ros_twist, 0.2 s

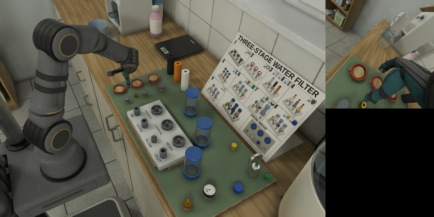R 399 278 87, 1 2 -100, 25 97 3, 68, tips 13 -1 104, 18 80 105, 3 80 105. Base. Camera 133 -571 822, 31 61 -72, 89 -46 -1

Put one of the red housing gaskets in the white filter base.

twist: {linear: {x: -0.080, y: 0.073, z: -0.081}, angular: {x: -0.10, y: 0.05, z: 0.17}}
gripper: {position: 0.068}
thumb: {thumb_x: 0.000, thumb_y: 0.000, thumb_z: 0.000}
index: {index_x: 0.000, index_y: 0.000, index_z: 0.000}
middle: {middle_x: 0.000, middle_y: 0.000, middle_z: 0.000}
cmd_vel: {linear: {x: 0.000, y: 0.000}, angular: {z: 0.00}}
